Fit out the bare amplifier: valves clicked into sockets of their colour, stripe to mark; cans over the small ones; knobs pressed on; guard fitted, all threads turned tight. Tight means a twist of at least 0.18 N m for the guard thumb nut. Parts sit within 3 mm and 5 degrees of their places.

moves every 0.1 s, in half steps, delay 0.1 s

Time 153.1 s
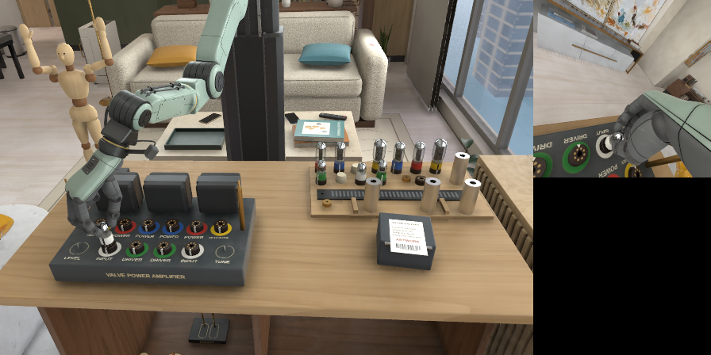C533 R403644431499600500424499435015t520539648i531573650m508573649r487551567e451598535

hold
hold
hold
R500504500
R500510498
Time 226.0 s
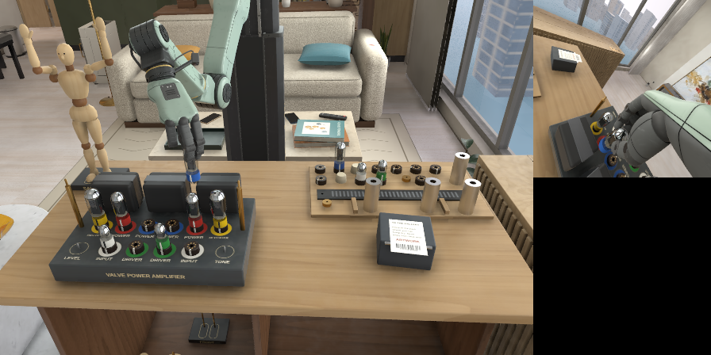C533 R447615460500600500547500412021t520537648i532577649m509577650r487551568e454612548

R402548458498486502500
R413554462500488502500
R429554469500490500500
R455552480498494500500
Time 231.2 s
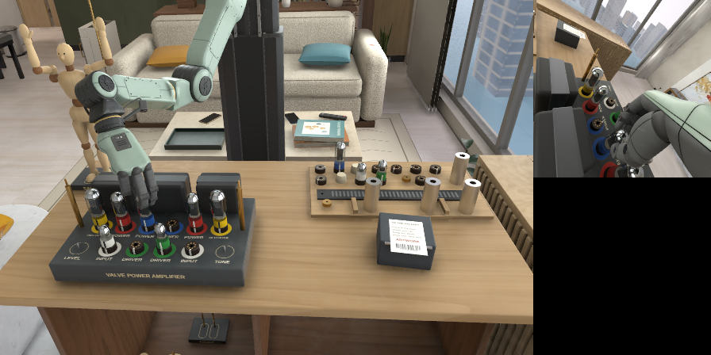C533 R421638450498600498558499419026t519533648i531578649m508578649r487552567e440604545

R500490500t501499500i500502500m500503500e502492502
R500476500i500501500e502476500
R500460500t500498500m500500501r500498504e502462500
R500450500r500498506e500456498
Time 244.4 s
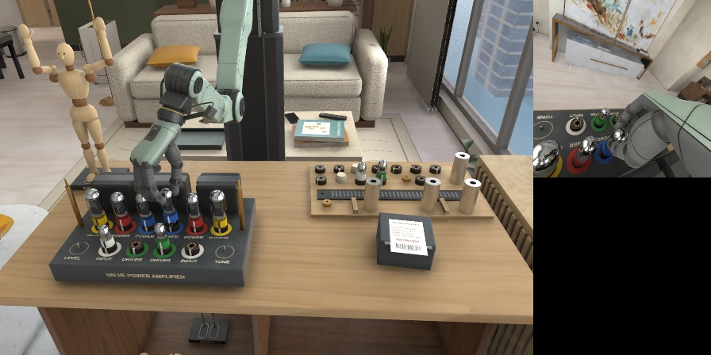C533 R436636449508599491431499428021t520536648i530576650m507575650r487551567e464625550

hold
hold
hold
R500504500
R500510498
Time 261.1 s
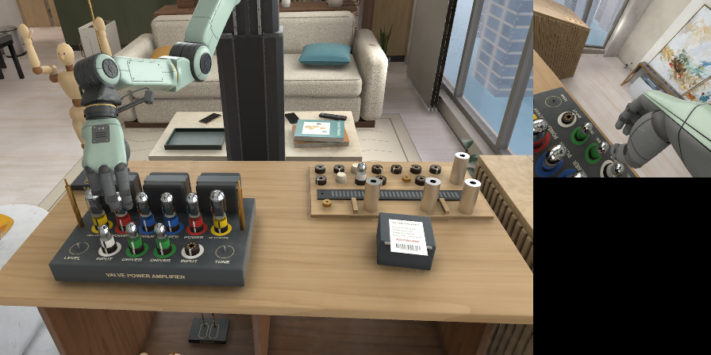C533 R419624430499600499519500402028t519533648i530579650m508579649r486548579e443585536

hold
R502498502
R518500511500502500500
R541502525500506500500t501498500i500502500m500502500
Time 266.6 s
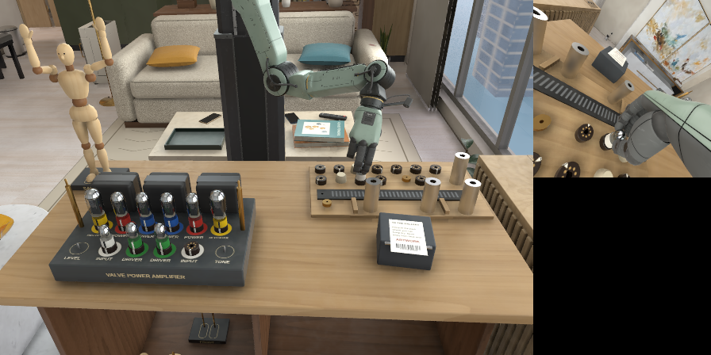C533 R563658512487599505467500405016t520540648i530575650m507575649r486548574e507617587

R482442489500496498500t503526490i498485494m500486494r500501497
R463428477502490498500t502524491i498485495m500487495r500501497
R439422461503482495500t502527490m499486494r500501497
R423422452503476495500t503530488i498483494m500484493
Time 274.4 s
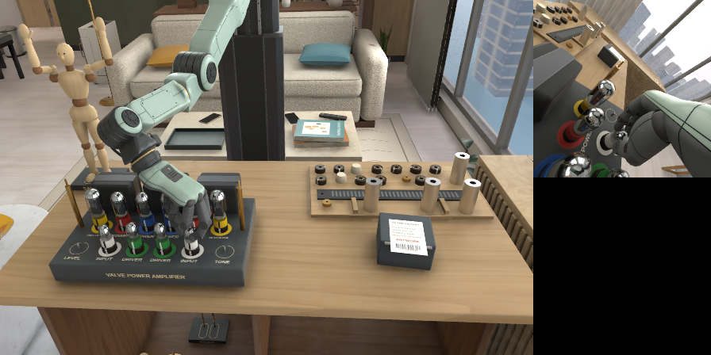C533 R451647428498599486595497467015t519540647i531574649m507574649r486552567e448588522

R502492500
R502492500
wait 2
R502494500t502521493i498490497m500490496
R502498500t500502500i500499500m500499500
Rt500499500i500501500m500501500
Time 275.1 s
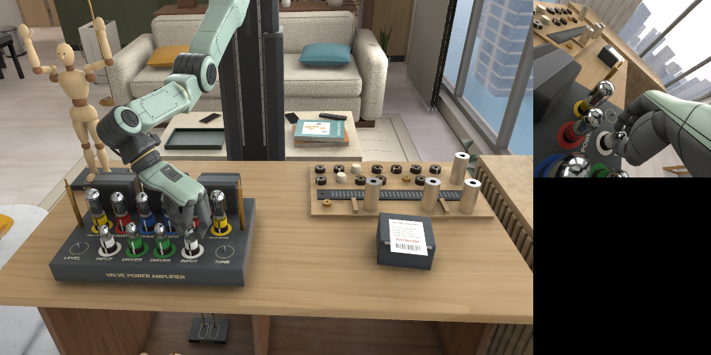C533 R451646428498599486595497467016t519539648i531574649m507574649r486552567e448589523

hold
Rt500501499i500501499m500501499
Rt500501500i500501500m500501500
Rt500499499i500503500m500503500
Rm500502500
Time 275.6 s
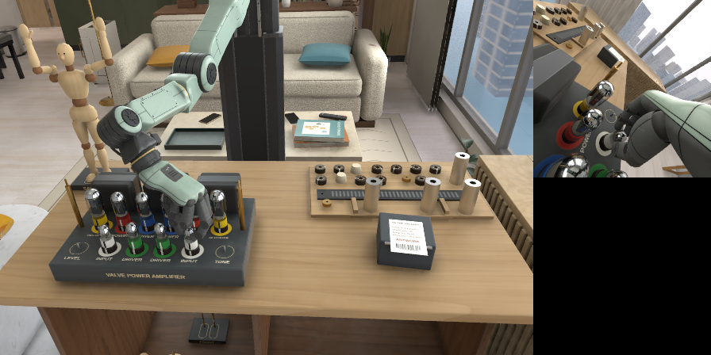C533 R451646427498599486594497467021t519536648i532576649m507576649r486552567e448588522

Ri500501500m499500500
R500502502i500499500m500499500
hold
hold
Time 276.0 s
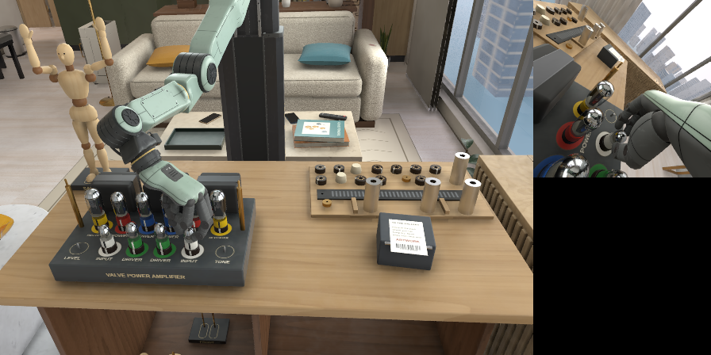C533 R451646428498599486594497467024t519535647i532578649m506577649r486552567e448589523

hold
R502478502t500494501i500505500m500506500r500498505
R507454503t500490502i500510501m501510501r500497508
R527444511t500491501i499509501m501509501r500497508
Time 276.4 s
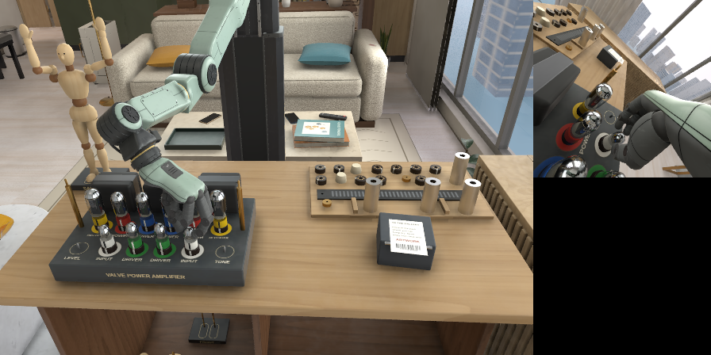C533 R451643428498599486594497467029t519532648i531580649m507580649r486550570e448589523

R547444519502502500500r500499506
R567442528504502499500r500500504
R584442533506502499500r500500503
R595446539506504499500
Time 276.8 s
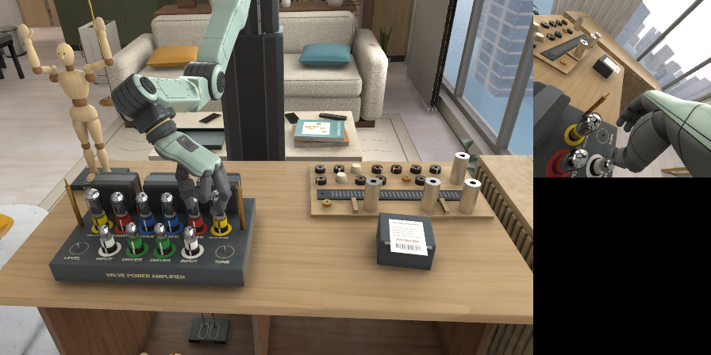C533 R463630433498599487594498466043t519525648i531587650m508587650r486548578e453596525

R604450543504504499500
R609460546504504499500
R613474549506504499500
R614486553506504497500
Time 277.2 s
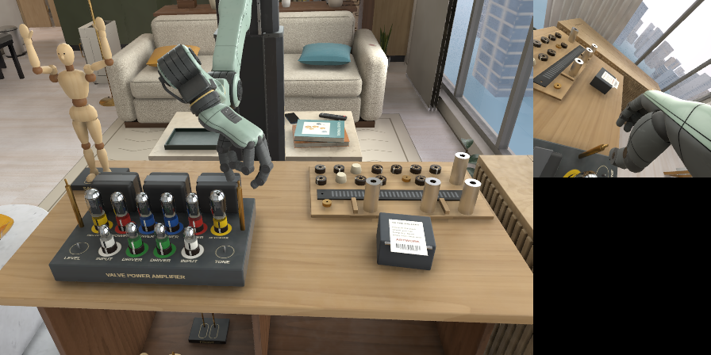C533 R486620442497599490593499463043t519525648i531587650m508587650r486548579e464604528

R615494555504504497500
R615498555504504497500
R614500553504504497500
R614500553502506498500
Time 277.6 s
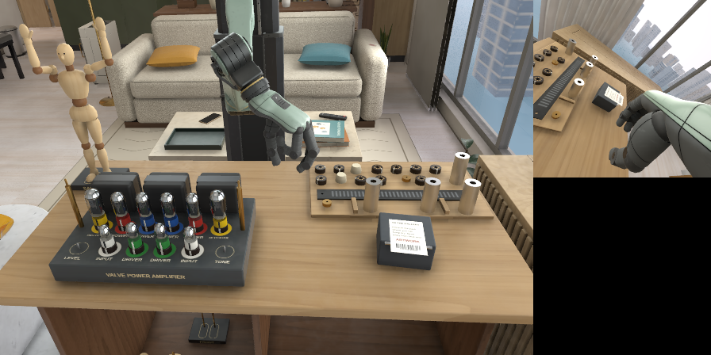C533 R511619454498600492592499460043t519525648i531587650m508587650r486548579e477612534

R614500553502506498500
R614500553504504497500
R614502551504504499500
R614504553502504500500
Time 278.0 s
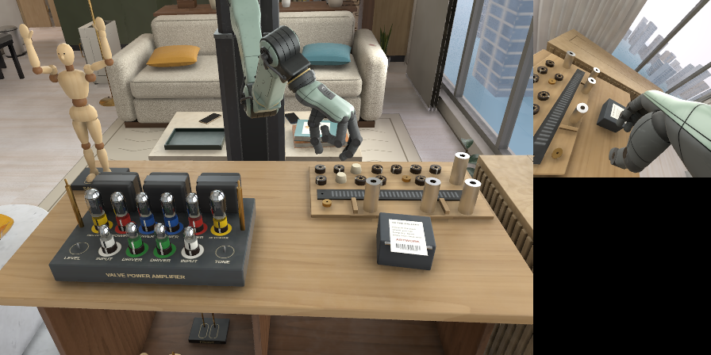C533 R536619466499600494590498456043t519525648i531587650m508587650r486548579e490617541

R614502553502504498500
R614502553502504498500
R614504551502504498500
R614508553504504497500
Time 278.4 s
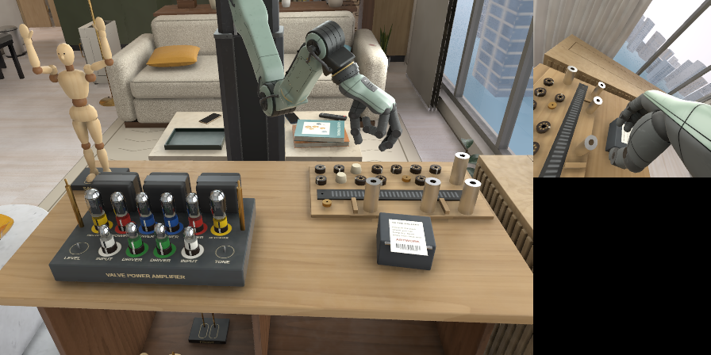C533 R562620477499600495588499453043t519525648i531587650m508587650r486548579e504619547

R614510551502504500500
R614512551502504500500
R614514551502504498500
R612518552502506498500
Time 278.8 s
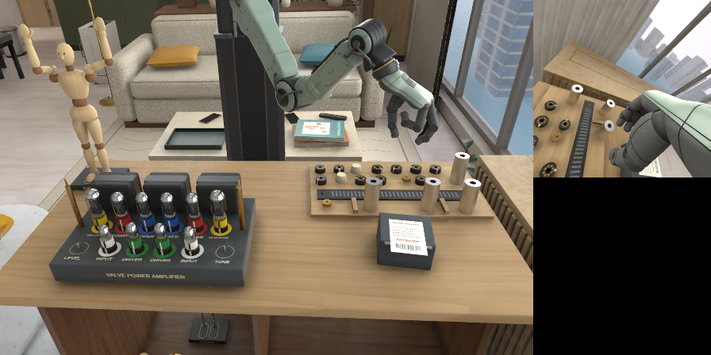C533 R587622488499600498586500450043t519525648i531587650m508587650r486548579e517618554

R612524552
R610532550502504498500
R607540548502504498500
R603550547500504498500
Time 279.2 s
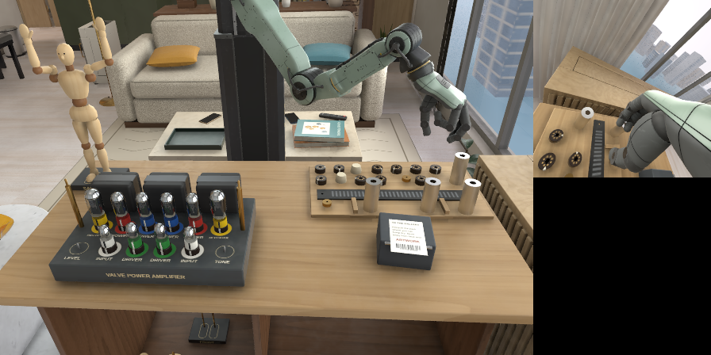C533 R612628499499600499584501446043t519525648i531587650m508587650r486548579e528615560

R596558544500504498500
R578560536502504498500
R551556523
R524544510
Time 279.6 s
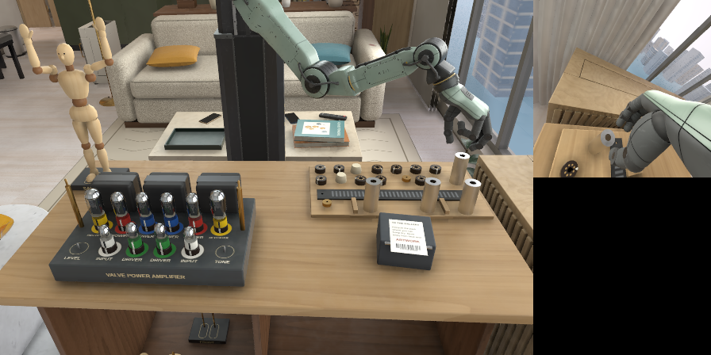C533 R632641509499600501583501444043t519525648i531587650m508587650r486548579e537612566

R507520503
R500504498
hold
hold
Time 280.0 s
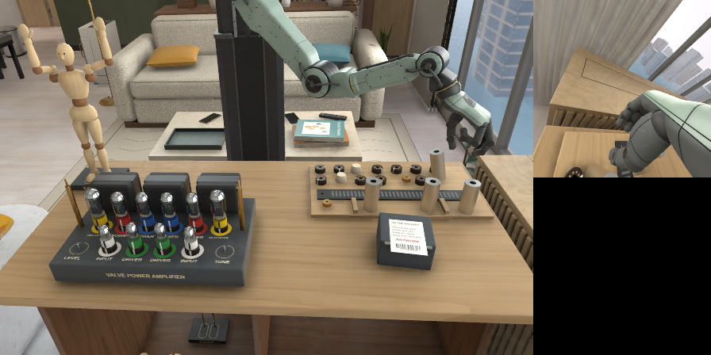C533 R634645509500600500583500444043t519525648i531587650m508587650r486548579e538612568

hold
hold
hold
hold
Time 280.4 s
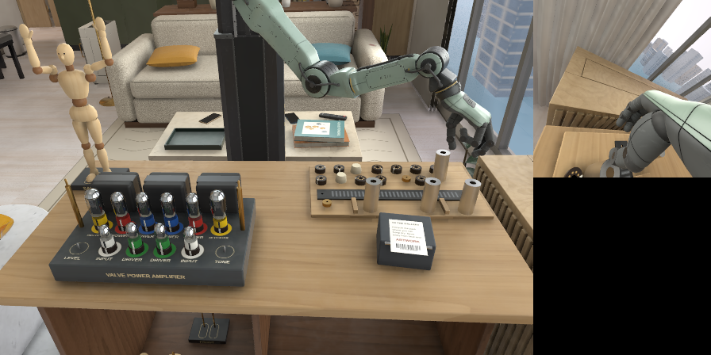C533 R634645509500600500583500444043t519525648i531587650m508587650r486548579e538612568

hold
R498500498
hold
R493498503
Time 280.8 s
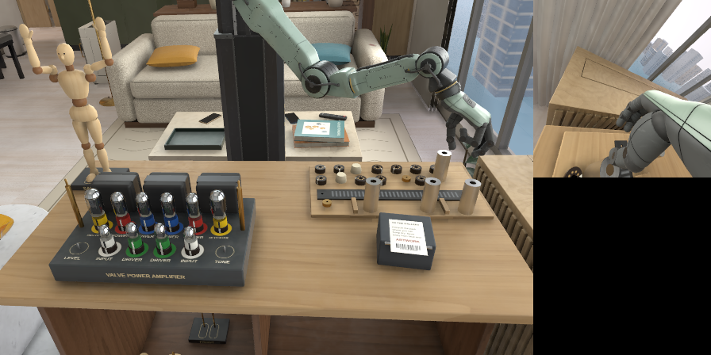C533 R633645509500600500583500444043t519525648i531587650m508587650r486548579e537612568

R478494510
R460492516
R449490518
R449496520
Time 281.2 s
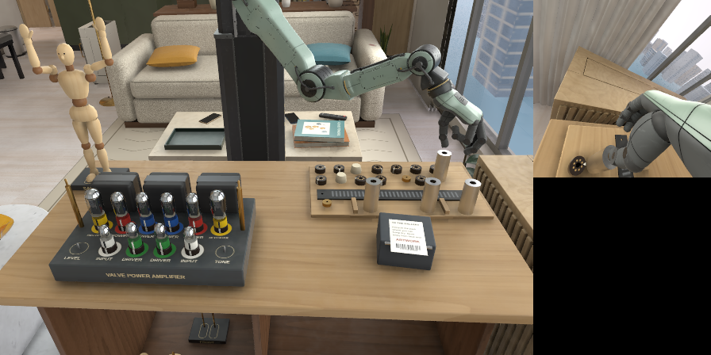C533 R627643511500600500583500444043t519525648i531587650m508587650r486548579e534616569

R462506515
R479512508
R492508502
hold
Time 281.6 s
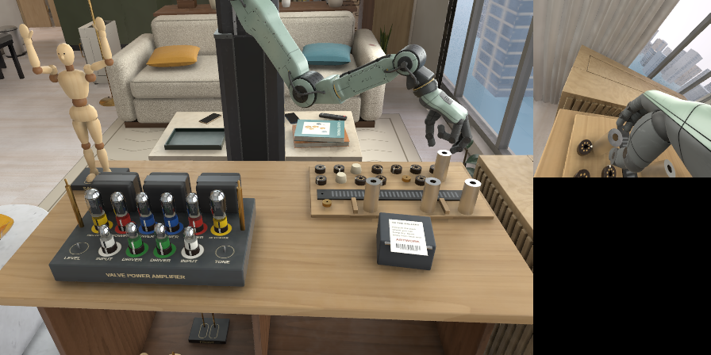C533 R620645514500600500583500444043t519525648i531587650m508587650r486548579e528622572

hold
hold
R507504497
R513512495
R509520496
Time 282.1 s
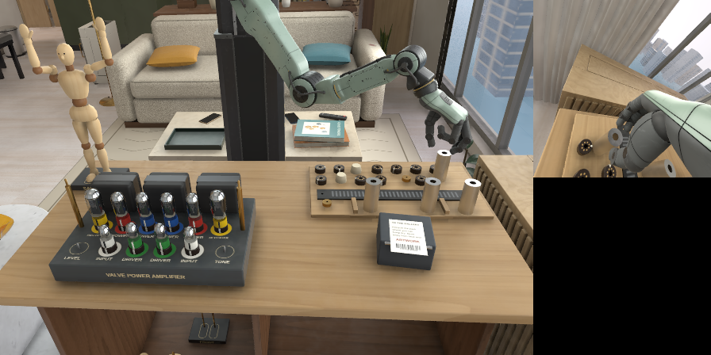C533 R621645514500600500583500444043t519525648i531587650m508587650r486548579e529621572

R502526500t500501500i500497499m500499500
R498528500t500505500i500494499m500495500
R498530500i500495500
R500524500i500496500m500495500
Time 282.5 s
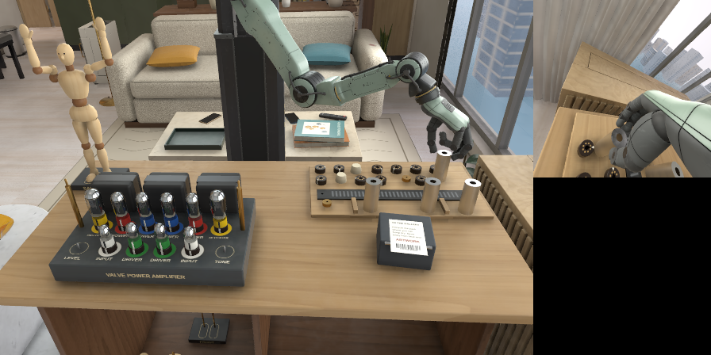C533 R622650513500600500583501444039t519527648i531584650m508585650r486548579e528622572

R500516500t500499500i500501500m500495500
Rt501507499i500497499m500497499
R500504500t503527493i499488497m500489496r500501497
Rt504536488i498483496m500486494r500500496
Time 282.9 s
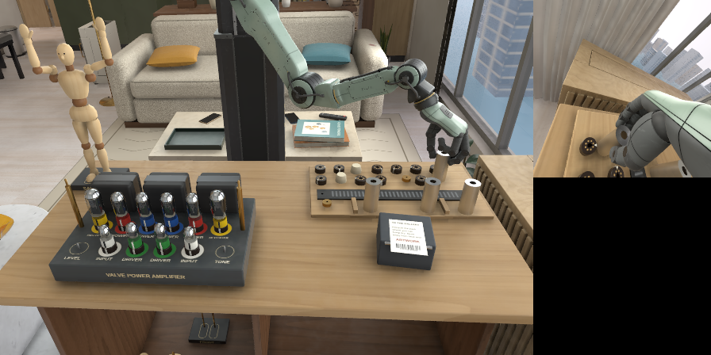C533 R622654513500600500583500444034t519528648i531582649m508581650r486548579e527623573

Rt503533489
Rt503534487i497482494m499484493r500500497
Rt504535487m499483493r500500497
R498498500t504538485i497480493m499482492r500500497
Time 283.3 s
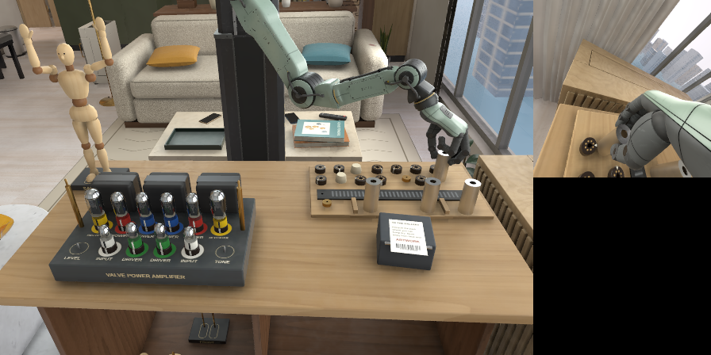C533 R622654513500600500583500444030t519532648i531581650m508581649r486548575e527623573

R496482499500502500500r500501497
R487464494t505539484i498479493m500481492r500501497
R460444483500506500500t505540483r500501497
R432434473500510500500t505541483i497478493m499480492r500501497
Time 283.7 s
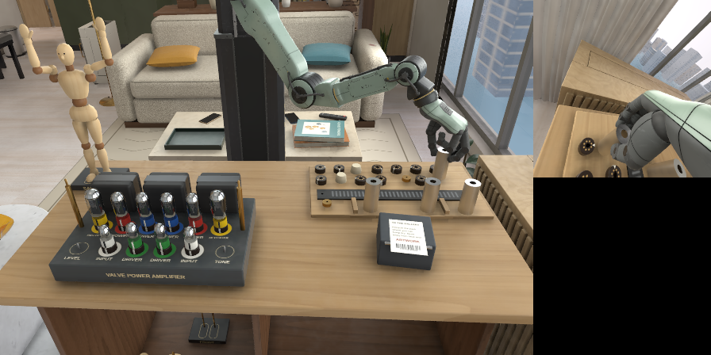C533 R621650513500600500582500443029t519532648i531581649m508581649r486549571e527623573

R410432467500514500500t505543481i496477492m499479491
R397436461500516502500r500502498
R392440458500516502500
R390446456502516502500
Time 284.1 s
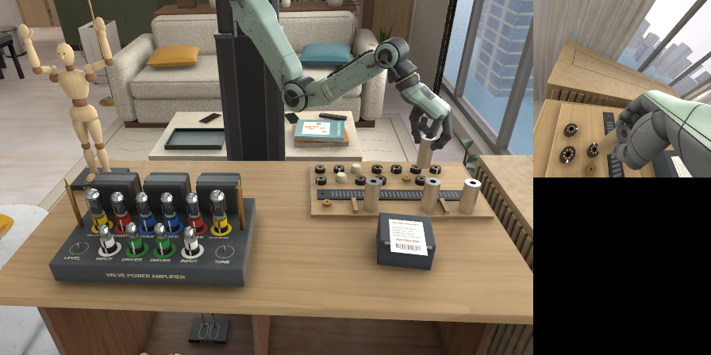C533 R602636506501600500577499436029t519533648i531581649m508581649r486551568e521625570

R387452455502516502500
R385456455500516502500
R383460455500518502500
R381466454500518502500
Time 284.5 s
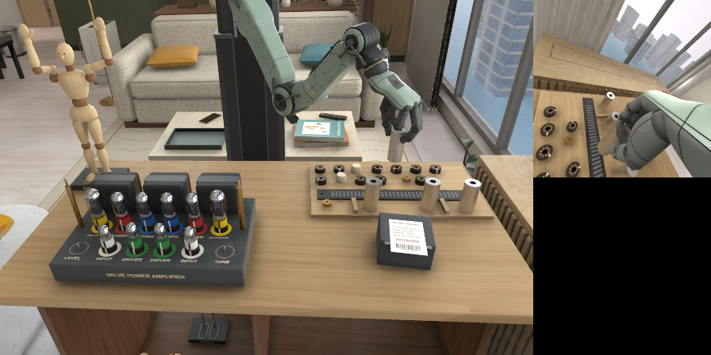C533 R578625497501600500568499427029t519533648i531581649m508581649r486552567e513626564

R381472452498518502500
R380476450498518502500
R379480452500518502500
R379482452500518500500
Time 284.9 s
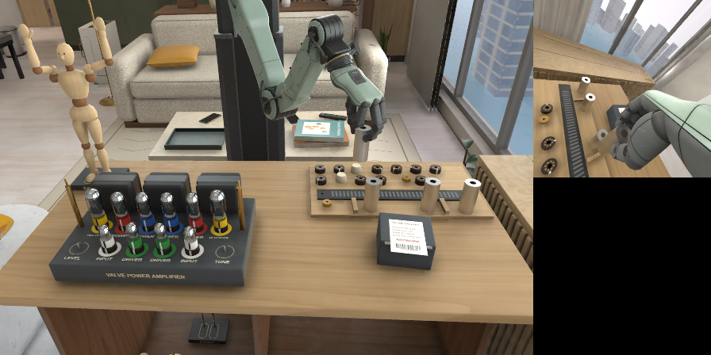C533 R552619487501600499557499418029t519533648i531581649m508581649r486552567e503627559

R379484452500518500500
R379488452498518500500
R381490452498518500500
R381490454500518500500
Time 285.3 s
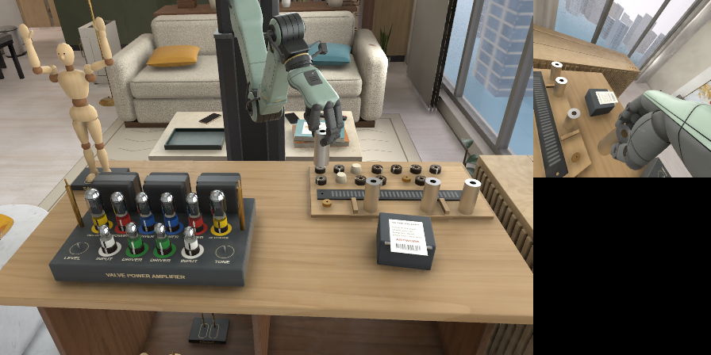C533 R525615476502600499546498411029t519533648i531581649m508581649r486552567e492626553

R379490454500518502500
R377492457500518502500
R378492459500518502500
R380490458500518502500
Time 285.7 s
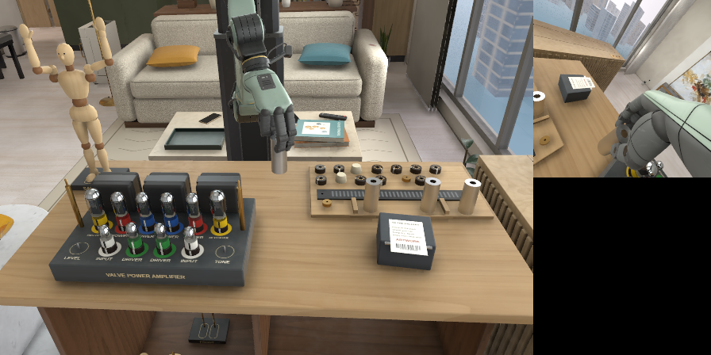C533 R498614467502600499533498406029t519533648i531581649m508581649r486552567e480624548

R379492456502518502500
R379494456502518502500
R379496454500518502500
R381498452498518502500
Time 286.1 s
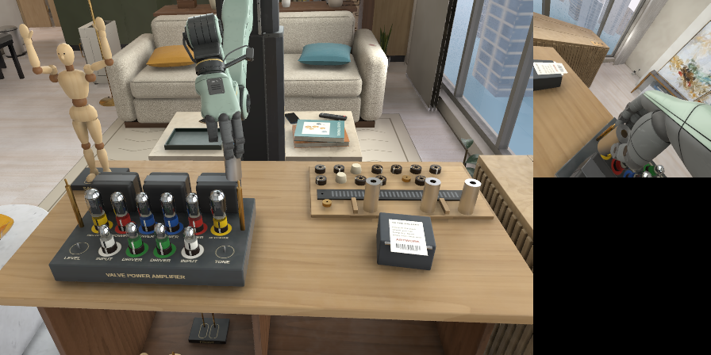C533 R472612457501600501520500402029t519533648i531581649m508581649r486552567e467619542

R383500451498518502500
R383502451498518502500
R383506451498518502500
R381508452498518502500
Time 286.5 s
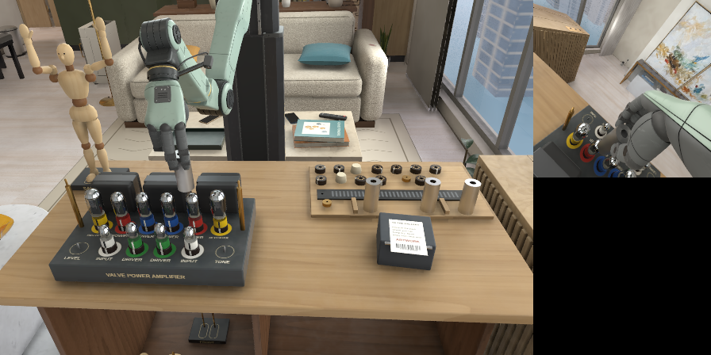C533 R445612447501600501507501400029t519533648i531581649m508581649r486552567e455612538

R381512452498518502500
R383516453498520502500
R390522456496518503500
R403526462496516501500
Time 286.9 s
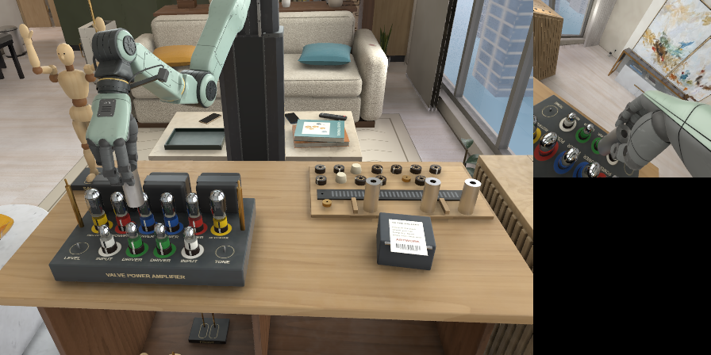C533 R418615437501600502493502400029t519533648i531581649m508581649r486552567e444603534

R436532474498510500500
R466534484498506502500
R490522492
R502508498
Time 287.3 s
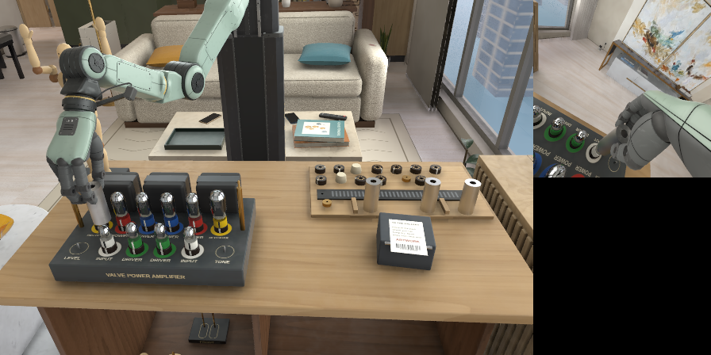C533 R402622431501600501485501401029t519533648i531581649m508581649r486552567e437597532

hold
hold
hold
hold
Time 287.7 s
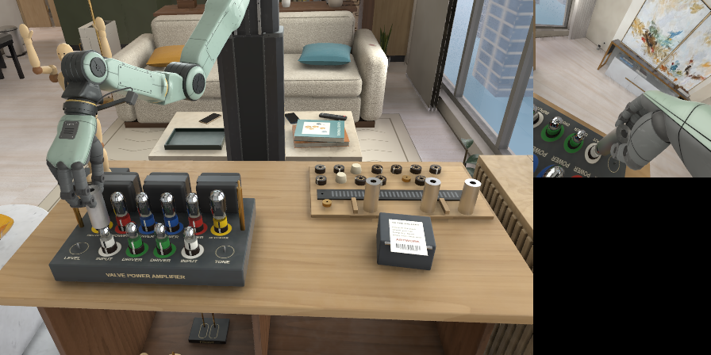C533 R402623431500600500484500401029t519533648i531581649m508581649r486552567e438598532

R502500500
R504500499
hold
R500498500
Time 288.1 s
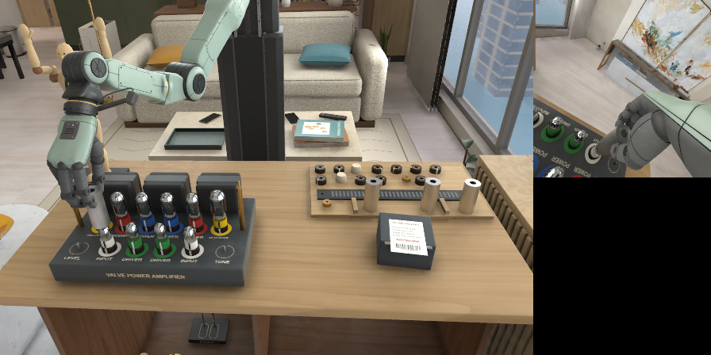C533 R403623431500600500484500401029t519533648i531581649m508581649r486552567e438598532

hold
hold
R500524502500500498500
R498548502497500496500
R498558502
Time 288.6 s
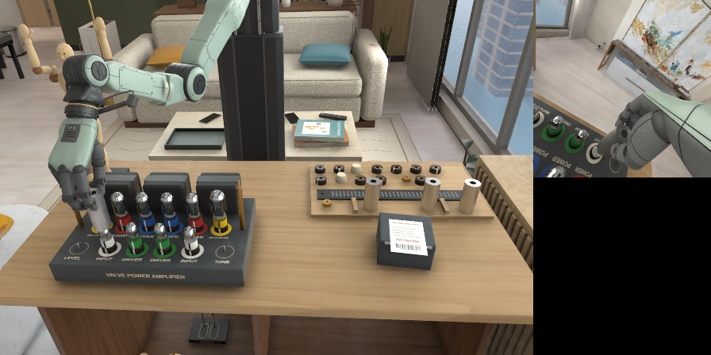C533 R403626431501600500484500401029t519533648i531581649m508581649r486552567e438599533

R500552502
R500538502500500500500
R500524500
R500516500
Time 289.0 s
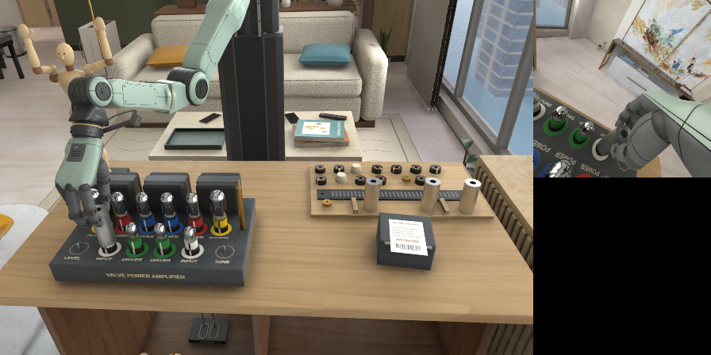C533 R403636431502600499484500401029t519533648i531581649m508581649r486552567e439603536

R500516500
R500510500
hold
hold
